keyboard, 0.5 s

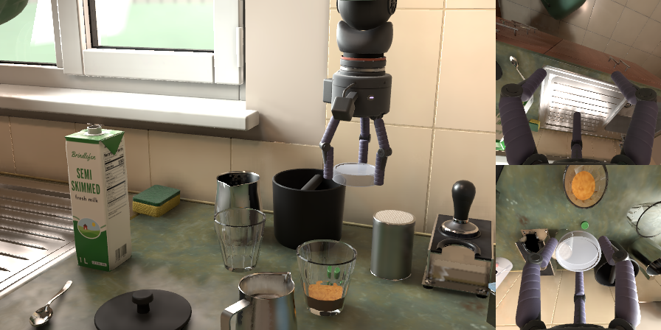R 161 255 824, -1 100 -1, -99 -1 -13, 72. L -541 208 698, 0 100 0, -93 0 -38, 102. Camera 435, 0 28 96, 100 0 0

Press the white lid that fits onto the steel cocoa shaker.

R> d50 f11 w22 x10
